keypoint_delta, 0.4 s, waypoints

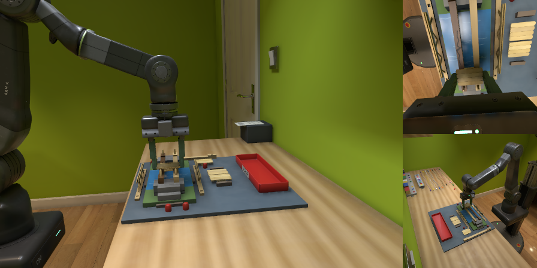R -92 217 693, 0 100 0, 99 0 10, 56. Base. Camera 1148, -1 21 98, 100 4 0

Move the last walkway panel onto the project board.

R499489496509501501490501499 B500500500
